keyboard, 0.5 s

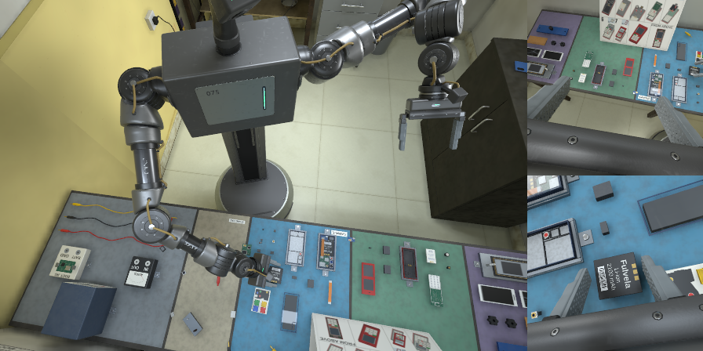R 16 1077 55, 60 79 -13, -21 0 -98, 66. L 416 609 352, 8 70 -71, -97 20 10, 110. Base. Camera 1113, -2 91 40, 100 3 0

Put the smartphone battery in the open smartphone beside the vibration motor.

R> f7
